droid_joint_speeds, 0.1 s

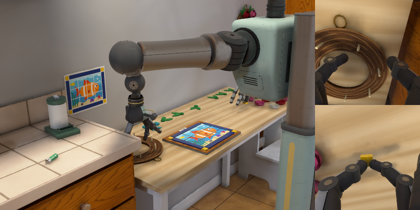R joints 101 67 -122 101 -67 -1 38, 469 -432 781, 1 0 -100, 10 100 0, 2, tips 0 -9 145, 23 86 142, 0 10 147, -23 84 143. L joints 108 78 -122 125 -75 -5 52, 379 384 822, 1 -1 -100, -12 99 -2, 60, tips 0 39 145, 23 -101 131, 0 -38 147, -23 -102 129. Torso joints 672. Base. Camera -686 1192 1410, 72 -62 -32, -66 -75 -3

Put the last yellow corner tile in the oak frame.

[-0.14, -0.49, 0.20, 0.33, -0.12, -0.13, 0.66, 1.00, 0.000, 0.000, 0.000, 0.000, 0.000, 0.000, 0.000, 0.000, 0.000, 0.000, -0.031, 0.018, 0.00, 0.00, 0.00, 0.00, 0.00, 0.00, 0.00, 0.53, 0.000, 0.000, 0.000, 0.000, 0.000, 0.000, 0.000, 0.000, 0.000, 0.000, 0.000, 0.000, 0.000, 0.000, 0.000, 0.00]
